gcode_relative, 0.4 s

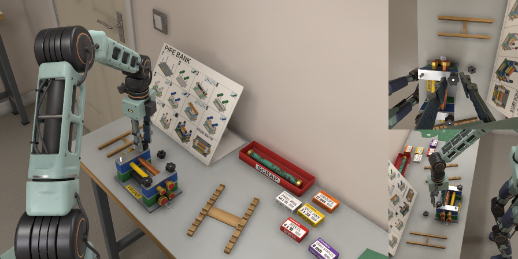R 502 286 123, -1 0 -100, 98 22 -1, 38. Base. Camera -139 -493 974, 59 51 -63, 66 -75 0

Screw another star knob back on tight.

G91 G1 X-0.5 Y0.0 Z-0.1 A0.2 B0.0 C49.4 S37.9
